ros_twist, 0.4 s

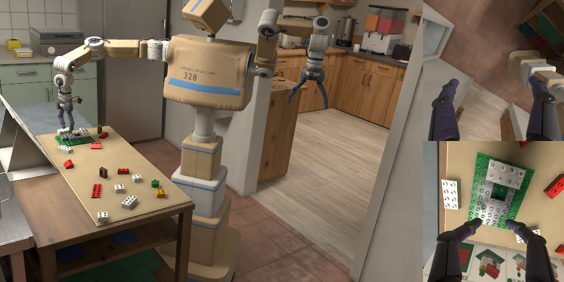R 345 -590 80, 0 0 -100, 45 89 0, 43, tips 0 -30 146, 0 30 147. L 300 499 384, 0 0 -100, 0 -100 0, 126, tips 0 75 146, 0 -74 147. Base. Camera 1906 527 831, -89 -23 -38, -28 96 9

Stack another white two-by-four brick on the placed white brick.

right_twist: {linear: {x: 0.003, y: 0.008, z: 0.004}, angular: {x: -0.01, y: 0.00, z: 0.00}}
right_gripper: {position: 0.043}
right_thumb: {thumb_x: 0.000, thumb_y: 0.000, thumb_z: 0.000}
right_index: {index_x: 0.000, index_y: 0.000, index_z: 0.000}
left_twist: {linear: {x: 0.003, y: 0.011, z: -0.005}, angular: {x: 0.00, y: 0.00, z: 0.00}}
left_gripper: {position: 0.126}
left_thumb: {thumb_x: 0.000, thumb_y: 0.000, thumb_z: 0.000}
left_index: {index_x: 0.000, index_y: 0.000, index_z: 0.000}
cmd_vel: {linear: {x: -0.027, y: -0.043}, angular: {z: -0.092}}
